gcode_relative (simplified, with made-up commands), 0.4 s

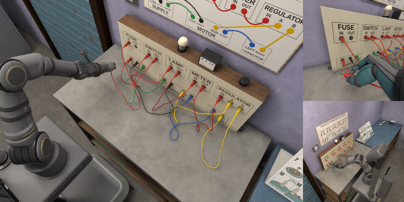R 544 138 929, 44 46 -77, 70 -71 -2, 1, tips 13 29 104, 14 49 106, 5 38 53. Base. Camera 144 -451 1739, 39 32 -86, 62 -78 0

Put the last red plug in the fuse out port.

G91 G1 X24.9 Y-19.6 Z37.6 A-1.0 B0.8 C-17.8 S0.0
M100 (thumb) -0.4 -4.5 1.9
M100 (index) -0.5 3.3 2.0
